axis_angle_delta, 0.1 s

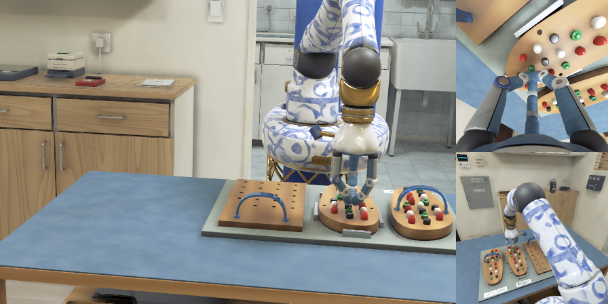R 616 92 869, 1 0 -100, -48 88 0, 0, tips 0 -6 147, 5 4 147, -6 4 147. Base. Camera 1938 19 1269, -96 -13 -24, -14 99 3

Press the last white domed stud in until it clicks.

position: 0.0 1.9 0.5; thumb: 0.0 0.8 -0.3; index: -1.0 -0.6 -0.6; middle: 1.1 -0.7 -0.6
base: 0.0 0.0 0.0
